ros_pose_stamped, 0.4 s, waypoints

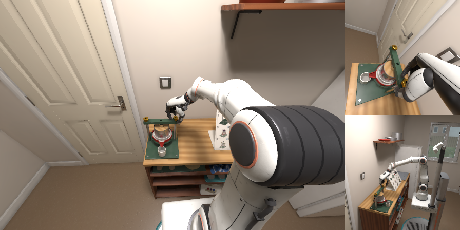R 581 83 253, 1 -1 -100, 68 73 0, 24, tips 24 36 176, 22 101 178, 9 62 105, -14 57 94, -30 55 85. Base. Camera 25 149 775, 75 -7 -65, -9 -100 0
pose: {position: {x: 0.5813, y: 0.0831, z: 0.2530}, orientation: {x: 0.366, y: 0.931, z: -0.003, w: 0.008}}
gripper: {position: 0.0241}
thumb: {thumb_x: 0.0240, thumb_y: 0.0359, thumb_z: 0.1765}
index: {index_x: 0.0218, index_y: 0.1009, index_z: 0.1783}
middle: {middle_x: 0.0089, middle_y: 0.0617, middle_z: 0.1054}
ring: {ring_x: -0.0137, ring_y: 0.0570, ring_z: 0.0938}
little: {little_x: -0.0300, little_y: 0.0552, little_z: 0.0851}
base: {forward: 0.0000, left: 0.0000, turn_left: 0.000}

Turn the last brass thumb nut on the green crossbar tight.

pose: {position: {x: 0.6026, y: 0.0398, z: 0.2518}, orientation: {x: 0.366, y: 0.931, z: -0.005, w: 0.004}}
gripper: {position: 0.0267}
thumb: {thumb_x: 0.0213, thumb_y: 0.0326, thumb_z: 0.1765}
index: {index_x: 0.0212, index_y: 0.0992, index_z: 0.1781}
middle: {middle_x: 0.0088, middle_y: 0.0617, middle_z: 0.1055}
ring: {ring_x: -0.0138, ring_y: 0.0571, ring_z: 0.0938}
little: {little_x: -0.0297, little_y: 0.0551, little_z: 0.0851}
